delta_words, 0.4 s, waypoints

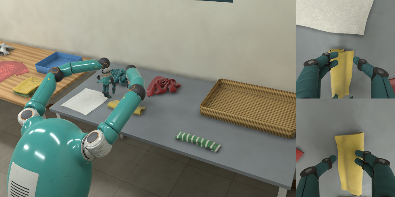R -187 1092 1575, -1 100 2, -50 2 -86, 45, tips 0 -32 146, 12 31 147, -12 30 147. L -355 1074 1668, 2 100 2, 49 -3 87, 36, tips 0 27 146, 12 -26 147, -12 -26 147. Base. Camera 1153, -5 56 82, 100 10 0

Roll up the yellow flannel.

R left 41 away 3 tipnear 1 open 12t500494500i500505500m500506500 L left 53 up 33 near 12 tipnear 1 open 1t500500500i500500500m500500500 B500500500
